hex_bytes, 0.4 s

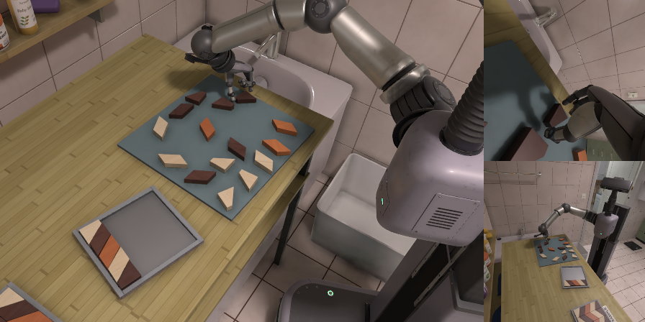R 63 786 945, 22 95 -22, 73 0 69, 34, tips 12 7 105, 12 72 105, 6 37 62, -9 34 55. Base. Camera 1618, 6 75 66, 100 -8 0

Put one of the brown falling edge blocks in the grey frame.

80A80180E80080080096C80181A8008007EC800800800800800800800800800800
